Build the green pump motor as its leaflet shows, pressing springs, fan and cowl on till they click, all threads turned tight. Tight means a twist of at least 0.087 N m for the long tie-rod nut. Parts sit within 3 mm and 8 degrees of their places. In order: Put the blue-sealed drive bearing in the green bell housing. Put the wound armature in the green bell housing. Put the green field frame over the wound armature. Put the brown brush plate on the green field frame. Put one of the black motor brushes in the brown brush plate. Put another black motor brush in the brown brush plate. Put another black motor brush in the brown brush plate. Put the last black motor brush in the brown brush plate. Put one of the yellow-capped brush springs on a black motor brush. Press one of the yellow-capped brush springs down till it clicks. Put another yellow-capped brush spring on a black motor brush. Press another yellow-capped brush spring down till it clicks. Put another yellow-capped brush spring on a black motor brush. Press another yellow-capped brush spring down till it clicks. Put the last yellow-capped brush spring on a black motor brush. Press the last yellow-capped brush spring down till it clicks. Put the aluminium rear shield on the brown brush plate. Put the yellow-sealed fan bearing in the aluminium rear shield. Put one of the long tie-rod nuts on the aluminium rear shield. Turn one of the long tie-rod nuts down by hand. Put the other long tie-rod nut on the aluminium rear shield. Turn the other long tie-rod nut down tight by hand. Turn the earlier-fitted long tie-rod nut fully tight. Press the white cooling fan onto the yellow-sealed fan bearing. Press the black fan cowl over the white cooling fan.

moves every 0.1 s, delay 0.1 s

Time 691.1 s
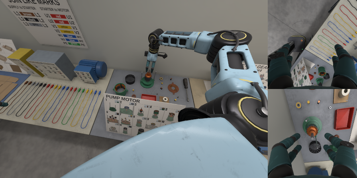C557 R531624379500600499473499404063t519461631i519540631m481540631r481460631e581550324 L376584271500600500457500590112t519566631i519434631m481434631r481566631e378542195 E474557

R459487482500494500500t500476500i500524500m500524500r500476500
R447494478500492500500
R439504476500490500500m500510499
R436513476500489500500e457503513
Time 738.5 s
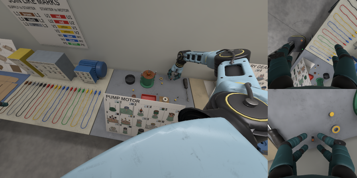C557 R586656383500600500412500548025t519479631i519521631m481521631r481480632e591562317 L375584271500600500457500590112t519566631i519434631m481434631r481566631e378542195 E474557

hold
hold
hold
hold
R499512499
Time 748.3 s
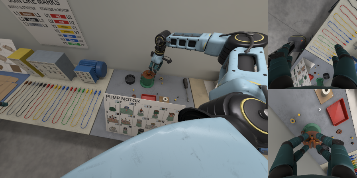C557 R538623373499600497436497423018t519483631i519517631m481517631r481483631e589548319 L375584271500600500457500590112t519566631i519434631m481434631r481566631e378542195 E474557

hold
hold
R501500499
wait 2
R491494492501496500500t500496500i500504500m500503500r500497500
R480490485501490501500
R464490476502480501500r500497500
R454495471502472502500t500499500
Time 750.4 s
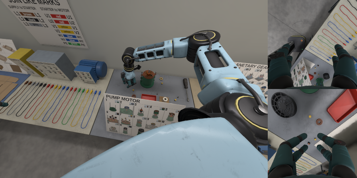C557 R488633346493599493563499422025t519479631i519521631m481520631r481479631e562553331 L376584271500600500457500590112t519566631i519434631m481434631r481566631e378542195 E474557

R458528475498460503500
R458531474498461503500
R458534473498463502500
R461535473498467502500
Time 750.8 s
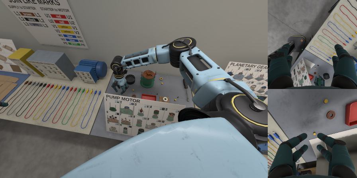C557 R474643338496599487592499460025t519479631i519521631m481520631r481479631e546560331 L376584271500600500457500590112t519566631i519434631m481434631r481566631e378542195 E474557

R469532476498475502500
R479526482499483502500
R489516489500491501500
hold
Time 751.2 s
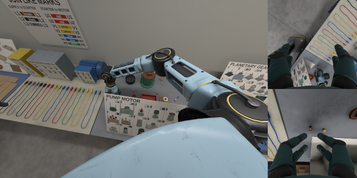C557 R462654330499598483600499492025t519479631i519521631m481520631r481479631e532568326 L376584271500600500457500590112t519566631i519434631m481434631r481566631e379542195 E474557

hold
hold
hold
hold
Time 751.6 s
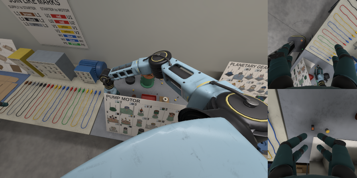C557 R461656329499599483600500496025t519479631i519521631m481520631r481479631e530570325 L376584271500600500457500590112t519566631i519434631m481434631r481566631e378542195 E474557

hold
R502499500
hold
hold
R502499500
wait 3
R502512500500502500500
R502524500500504500500
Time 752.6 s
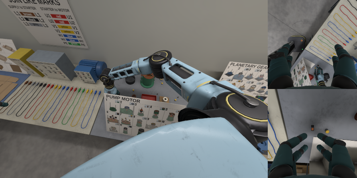C557 R461656329499599483600500495025t519479631i519521631m481520631r481479631e530569326 L376584271500600500457500590112t519566631i519434631m481434631r481566631e378542195 E474557

R502531499
R501529499
R501519499500501501500
hold
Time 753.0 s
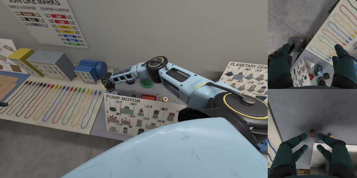C557 R461666329499598483600499492025t519479631i519521631m481520631r481479631e528575323 L376584271500600500457500590112t519566631i519434631m481434631r481566631e378542195 E474557

hold
hold
hold
hold
hold
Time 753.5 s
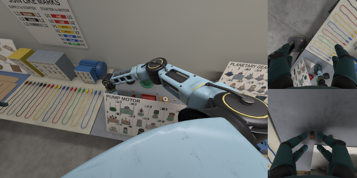C557 R461667329498598483600500491025t519479631i519521631m481520631r481479631e527576322 L376584271500600500457500590112t519566631i519434631m481434631r481566631e378542195 E474557

R501500499
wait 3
Rt500505500i500494500m500494500r500505500
hold
Rt500505500i500494500m500494500r500505500
Rt500505500i500494500m500494500r500505500
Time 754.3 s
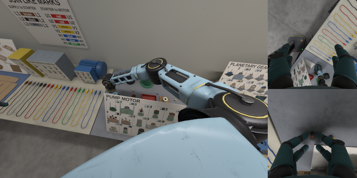C557 R461667329498598483600500491018t519483631i519517631m481516631r481482631e527576322 L376584271500600500457500590112t519566631i519434631m481434631r481566631e378542195 E474557

Rt500505500i500494500m500494500r500505500
Rt500505500i500494500m500494500r500505500
Rt500505500i500494500m500494500r500505500
Rt500500499i500499499m500494500r500505500
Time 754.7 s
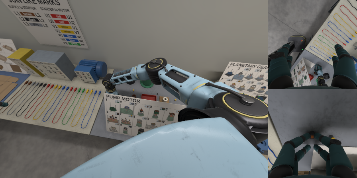C557 R461667329498598483600500492008t519488631i519511632m481510631r481488631e527576322 L376584271500600500457500590112t519566631i519434631m481434631r481566631e378542195 E474557

Rt500500499r500505500
Rr500505500
Rt500507498i500489496m500491496r500508497
Rt500513495i500480491m500483490r500516491
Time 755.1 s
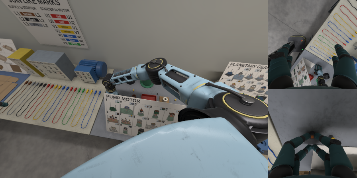C557 R461667329498598483600500491008t519487631i519512631m481506632r481492632e527576322 L376584271500600500457500590112t519566631i519434631m481434631r481566631e378542195 E474557

R502497499t500517492i500474486m500476485r500522486
R503487500
R505474502i500475487
R515462508500502500500
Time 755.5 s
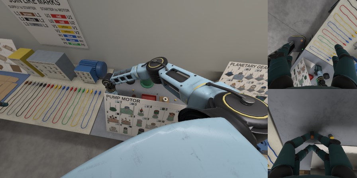C557 R461665329498598483600500492004t519490630i519510631m481504631r481494630e528575323 L376584271500600500457500590112t519566631i519434631m481434631r481566631e378542195 E474557

R526456515500505500500e532470519
R539457523500509500500
R546461527499512500500
R551466530499515500500
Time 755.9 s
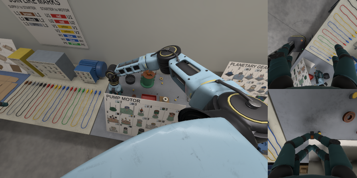C557 R470651335497599484599501485004t519490630i519510631m481504631r481494630e538566329 L376584271500600500457500590112t519566631i519434631m481434631r481566631e378542195 E474557

R553469530499516500500
R555471531499517499500
R555472532499518499500
R555474532500518499500
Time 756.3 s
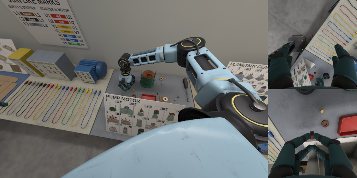C557 R487640345494599484594501467004t519490630i519510631m481504631r481494630e556559331 L376584271500600500457500590112t519566631i519434631m481434631r481566631e378542195 E474557

R555476533500518500500
R555477533500517500500
R555478534499516500500
R553480535500514499500e526490491
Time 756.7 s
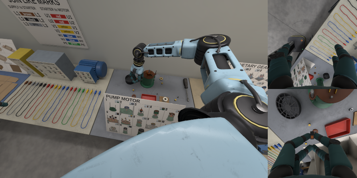C557 R506632357490598486585501447004t519490630i519510631m481504631r481494630e572555328 L376584271500600500457500590112t519566631i519434631m481434631r481566631e378542195 E474557

R549482535500512499500
R540487531500508499500
R530492524
R518496515500502500500
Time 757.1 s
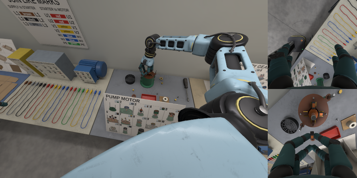C557 R521626368489598487577500437004t519490630i519510631m481504631r481494630e581551325 L375583271500600500457500590112t519566631i519434631m481434631r481566631e378542195 E474557

hold
hold
hold
hold
hold
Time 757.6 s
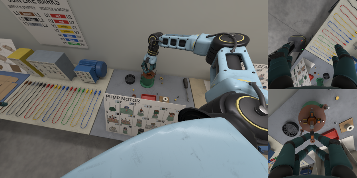C557 R524626371488598487577500436004t519490630i519510631m481504631r481494630e582551324 L376583271500600500457500590112t519566631i519434631m481434631r481566631e378542195 E474557

hold
hold
R500500499
hold
hold
R500499498
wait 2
R501507499501500501500
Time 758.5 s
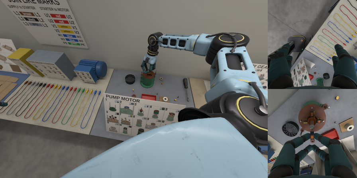C557 R524626371488598487577500436004t519490630i519510631m481504631r481494630e582551324 L376583271500600500457500590112t519566631i519434631m481434631r481566631e378542195 E474557

R501516499502500502500
R502522498505500506500
R503523497508500510500
R503519497509500511500
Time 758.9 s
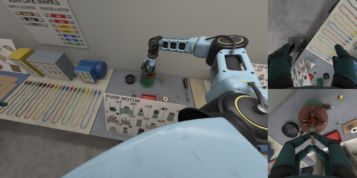C557 R524631371485598490577505436004t519490630i519510631m481504631r481494630e583553324 L376584271500600500457500590112t519566631i519434631m481434631r481566631e378542195 E474557

R503514497507500509500
R502508498504500506500
R501504499
R500502499
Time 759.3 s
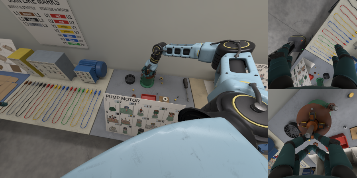C557 R524636371475597497576518437004t519490630i519510631m481504631r481494630e588555320 L375583271500600500457500590112t519566631i519434631m481434631r481566631e378542195 E474557

R500503499
hold
R501502499
R501501498
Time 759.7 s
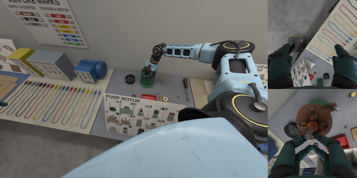C557 R524637371475597498575518437004t519490630i519510631m481504631r481494630e588556320 L376584271500600500457500590112t519566631i519434631m481434631r481566631e378542195 E474557

R502501498
R502500498
R502500498
R501500499499500498500
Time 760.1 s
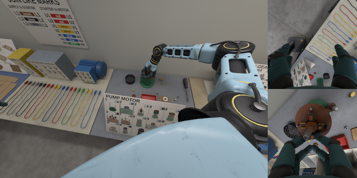C557 R525637370475597498575518437004t519490630i519510631m481504631r481494630e588556320 L375584271500600500457500590112t519566631i519434631m481434631r481566631e378542195 E474557

R500500499497500496500
R499500500495500493500
R498501501493501491500
R497502502492501490500
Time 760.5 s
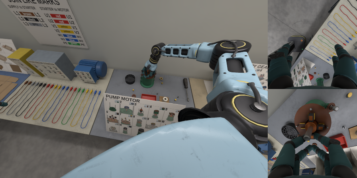C557 R525637370480598494576512437004t519490630i519510631m481504631r481494630e586556321 L375583271500600500457500590112t519566631i519434631m481434631r481566631e378542195 E474557

R497502503492500490500
R499502502494500493500
R500501501497500496500
hold
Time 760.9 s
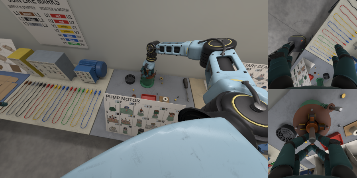C557 R524638371490598485576498436004t519490630i519510631m481504631r481494630e578556326 L376584271500600500457500590112t519566631i519434631m481434631r481566631e378542195 E474557

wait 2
Rt500512495i500480490m500483490r500516491
Rt500504498i500493497m500494497r500506497
Rt500499500i500501500m500501500r500499500
Rt500497500i500503500m500503500r500497500
Rt500495500i500505500m500505500r500495500
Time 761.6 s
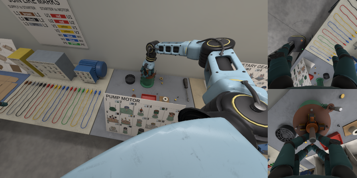C557 R524638372490598485576498435006t519488631i519511632m481505631r481492631e577557326 L375584271500600500457500590112t519566631i519434631m481434631r481566631e378542196 E474557

Rt500493500i500507500m500511500r500492500
Rt500495500i500507499
R501499499t500499500i500503499
R501498499
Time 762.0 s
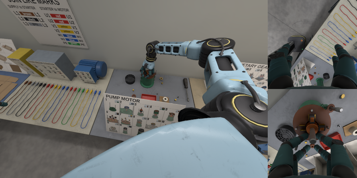C557 R524638371490598485576498436019t519482631i519517631m481514631r481485631e577557326 L376584271500600500457500590112t519566631i519434631m481434631r481566631e378542195 E474557

R501493499i500499500
R501486499r500499500
R501475499
R501467499
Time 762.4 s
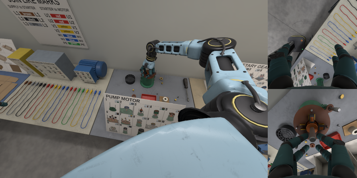C557 R524637371490598485576498436019t519483631i519518631m481517631r481483631e578556326 L376583271500600500457500590112t519566631i519434631m481434631r481566631e378542195 E474557

R501463499
R500466499e503485500
R500477499
R501488499
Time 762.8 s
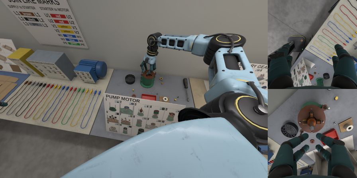C557 R524625371490598485576498435019t519483631i519517631m481517631r481483631e580552325 L376583271500600500457500590112t519566631i519434631m481434631r481566631e378542195 E474557

hold
R501499499
hold
hold
R501493500t500497500i500503500m500504500r500496500
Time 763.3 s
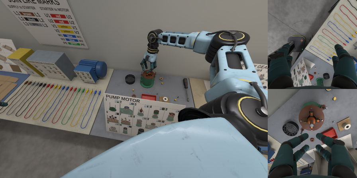C557 R524622371490598485576498436019t519483631i519517631m481517631r481483631e580550325 L376584271500600500457500590112t519566631i519434631m481434631r481566631e378542195 E474557

R501488501
R501486500r500497500
R500490498
hold
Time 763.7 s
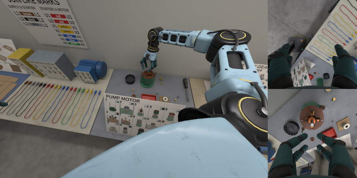C557 R524620372490598485576498435024t519480631i519520631m481520631r481480631e581549325 L376584271500600500457500590112t519566631i519434631m481434631r481566631e378542195 E474557

hold
hold
hold
B500500495
B500500482
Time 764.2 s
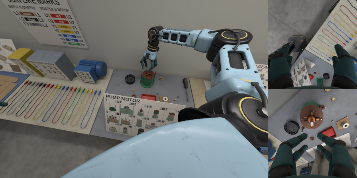C557 R524618372490598485576498435024t519480631i519520631m481521631r481479631e581549324 L376584271500600500457500590112t519566631i519434631m481434631r481566631e378542195 E474557

B500500464
B500499448
B500499439
B500499439
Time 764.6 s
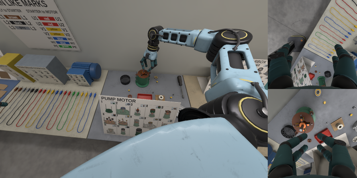C557 R524618372491598485576498436024t519480631i519520631m481521631r481479631e582549325 L376584271500600500457500590112t519566631i519434631m481434631r481566631e378542196 E474557

B500500447
B500500461
B500500480
hold
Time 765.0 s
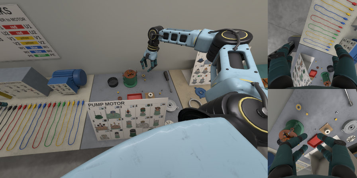C557 R524619371490598485576498435024t519480631i519520631m481521631r481479631e580549324 L375583270500600499457500590112t519566631i519434631m481434631r481566631e377542195 E474557

hold
hold
hold
hold
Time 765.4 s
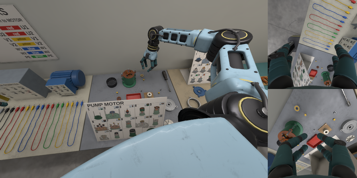C557 R524618372490598485576498436024t519480631i519520631m481521631r481479631e581549325 L376584271500600500457500590112t519566631i519434631m481434631r481566631e378542195 E474557

R506506489
R511513478
R519520464500502500500
R527523456499503501500
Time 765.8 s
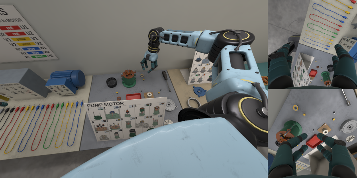C557 R525620369490598485576498436024t519480631i519520631m481521631r481479631e584549323 L376584271500600500457500590112t519566631i519434631m481434631r481566631e378542195 E474557

R533524450499505502500
R537522449498507502500
R538520448498508502500
R539518448497509502500
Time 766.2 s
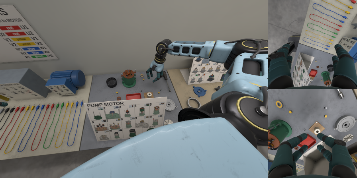C557 R535628353488598486573499432024t519480631i519520631m481521631r481479631e597552313 L375584271500600500457500590112t519566631i519434631m481434631r481566631e378542195 E474557

R539517447497510502500
R539516447497511503500
R539515447498511503500
R539514447498512503500e525499437
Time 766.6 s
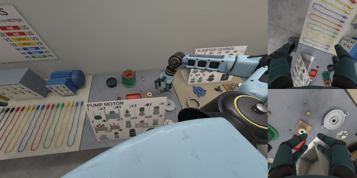C557 R548634336484597485565499424024t519480631i519520631m481521631r481479631e610553296 L375584271500600500457500590112t519566631i519434631m481434631r481566631e378542195 E474557

R538513446498512503500e520498435
R536513445497512503500e515496433
R534513444498511503500e509491434
R532514443498511503500e503487435
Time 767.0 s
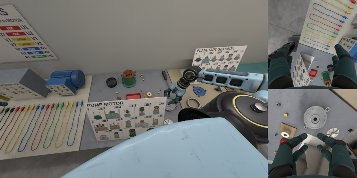C557 R561639318478596486553500415024t519480631i519520631m481521631r481479631e618552274 L375583271500600500457500590112t519566631i519434631m481434631r481566631e377542196 E474557

R530515441498511503500e498482437
R527515440498511503500e493477448
R523516439498510503500e492466465
R519517439499509502500e492459484
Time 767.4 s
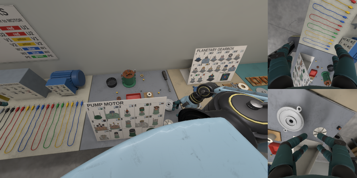C557 R571644298472595487541500409024t519480631i519520631m481521631r481479631e618546252 L375584271500600500457500590112t519566631i519434631m481434631r481566631e377542196 E474557

R513519440499508502500e494462504
R508519443499507501500e497469518
R502517453499506501500e500482524
R498514465e502492524
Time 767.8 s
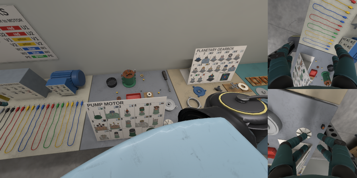C557 R576651278468594490532500405024t519480631i519520631m481521631r481479631e616534251 L375584271500600500457500590112t519566631i519434631m481434631r481566631e377542196 E474557

R497509479500502501500e502498516
hold
hold
hold
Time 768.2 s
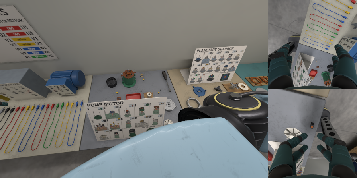C557 R575655268467594491528501404024t519480631i519520631m481521631r481479631e616532256 L375584271500600500457500590112t519566631i519434631m481434631r481566631e377542196 E474557

hold
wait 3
R501501500
hold
hold
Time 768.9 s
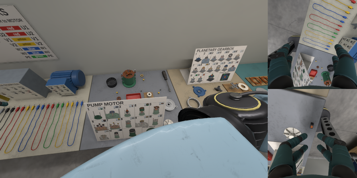C557 R575655268467594491528500404024t519480631i519520631m481521631r481479631e616532257 L375584271500600500457500590112t519566631i519434631m481434631r481566631e377542196 E474557

R500500500
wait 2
R500512500500498500500e503512518
R500524500500496500500e506521533
R500531500499496500500e506528537
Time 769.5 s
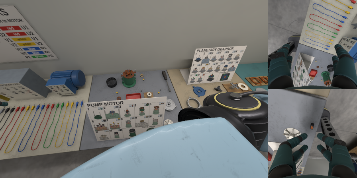C557 R575657269467594490529500404024t519480631i519520631m481521631r481479631e617533258 L375584271500600500457500590112t519566631i519434631m481434631r481566631e378542196 E474557

R500529501e504526530
R501519501500499499500e501519518
Re500509508
R500502499
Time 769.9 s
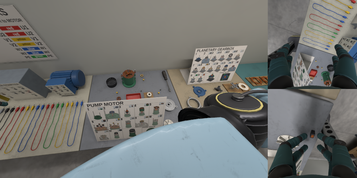C557 R575666268467594489532500405024t519480631i519520631m481521631r481479631e618542269 L375584271500600500457500590112t519566631i519434631m481434631r481566631e377542196 E474557

hold
hold
hold
Rt500504500i500496500m500494500r500505500
hold
